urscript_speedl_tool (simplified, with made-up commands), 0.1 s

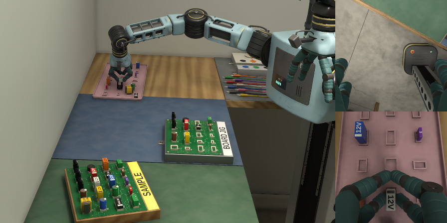R -157 715 1962, 1 87 49, 100 0 -2, 0, tips 19 -6 131, 19 6 131, -19 12 131, -19 -13 131. L 355 400 1084, 0 100 0, -44 0 90, 112, tips 19 66 131, 19 -66 131, -19 -66 131, -19 66 131. Base. Camera 755, 2 40 91, 100 -5 0

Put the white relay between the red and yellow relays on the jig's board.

right: speedl(in_tool([0.021, 0.005, -0.047, 0.02, 0.00, -0.04]), a=5)
right: rq_move(255)
right: set_thumb([0.000, 0.000, 0.000])
right: set_index([0.000, 0.000, 0.000])
right: set_middle([0.000, -0.013, -0.006])
right: set_ring([0.000, 0.012, -0.007])
left: speedl(in_tool([0.000, 0.000, 0.000, 0.00, 0.00, 0.00]), a=5)
left: rq_move(0)
left: set_thumb([0.000, 0.000, 0.000])
left: set_index([0.000, 0.000, 0.000])
left: set_middle([0.000, 0.000, 0.000])
left: set_ring([0.000, 0.000, 0.000])
set_base([0.000, 0.000, 0.00])
